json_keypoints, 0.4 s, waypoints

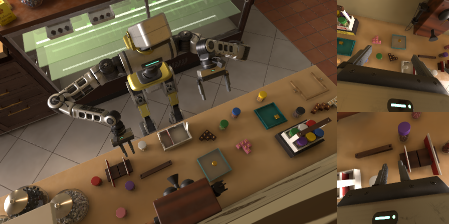R 451 -285 108, 66 1 -75, 1 -100 0, 28. L 442 189 347, 71 -4 -70, -6 -100 0, 110. Base. Camera 852 -161 1165, -45 13 -89, 39 92 -7
{"right": {"points": [372.6, -285.8, 198.7, 451.1, -260.7, 108.2, 451.5, -309.1, 108.0]}, "left": {"points": [357.1, 193.3, 431.3, 438.7, 123.9, 346.7, 446.0, 253.7, 347.1]}, "base": [0.0, 0.0, 0.000]}

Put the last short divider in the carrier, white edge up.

{"right": {"points": [377.9, -335.6, 172.7, 456.5, -310.8, 82.2, 456.8, -359.2, 82.1]}, "left": {"points": [357.2, 193.5, 431.2, 438.8, 124.1, 346.7, 446.0, 253.9, 347.1]}}
